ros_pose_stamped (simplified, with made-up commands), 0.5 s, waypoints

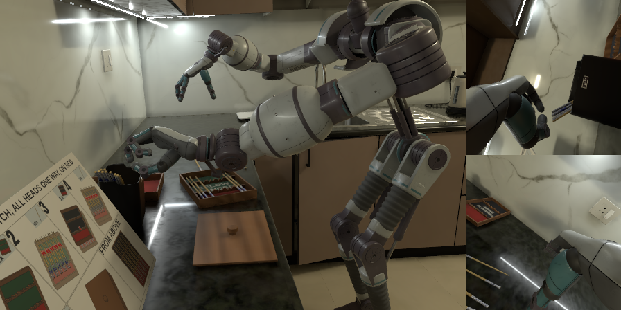R 676 -332 1067, 0 0 -100, 100 0 0, 119, tips 21 -14 152, 30 130 154, 6 130 154. L 913 425 1011, 88 31 -36, -47 60 -64, 0, tips 24 -44 133, 27 -72 135, 9 -54 93. Base. Camera 814 1361 1284, -16 -95 -28, -98 18 -4
right_pose: {position: {x: 0.6764, y: -0.3315, z: 1.0666}, orientation: {x: 0.707, y: 0.707, z: -0.001, w: 0.001}}
right_gripper: {position: 0.1190}
right_thumb: {thumb_x: 0.0213, thumb_y: -0.0136, thumb_z: 0.1519}
right_index: {index_x: 0.0299, index_y: 0.1297, index_z: 0.1536}
right_middle: {middle_x: 0.0057, middle_y: 0.1304, middle_z: 0.1545}
left_pose: {position: {x: 0.9128, y: 0.4248, z: 1.0112}, orientation: {x: -0.429, y: 0.703, z: -0.119, w: 0.555}}
left_gripper: {position: 0.0000}
left_thumb: {thumb_x: 0.0241, thumb_y: -0.0438, thumb_z: 0.1333}
left_index: {index_x: 0.0269, index_y: -0.0722, index_z: 0.1351}
left_middle: {middle_x: 0.0088, middle_y: -0.0545, middle_z: 0.0932}
base: {forward: 0.0000, left: 0.0000, turn_left: 0.000}

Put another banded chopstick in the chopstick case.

right_pose: {position: {x: 0.6765, y: -0.3312, z: 1.0669}, orientation: {x: 0.707, y: 0.707, z: 0.000, w: 0.000}}
right_index: {index_x: 0.0300, index_y: 0.1295, index_z: 0.1536}
right_middle: {middle_x: 0.0057, middle_y: 0.1302, middle_z: 0.1545}
left_pose: {position: {x: 0.9147, y: 0.4234, z: 1.0089}, orientation: {x: -0.429, y: 0.702, z: -0.119, w: 0.556}}
left_thumb: {thumb_x: 0.0238, thumb_y: -0.0441, thumb_z: 0.1329}
left_index: {index_x: 0.0267, index_y: -0.0721, index_z: 0.1350}
left_middle: {middle_x: 0.0088, middle_y: -0.0537, middle_z: 0.0929}
base: {forward: 0.0000, left: -0.0003, turn_left: 0.000}
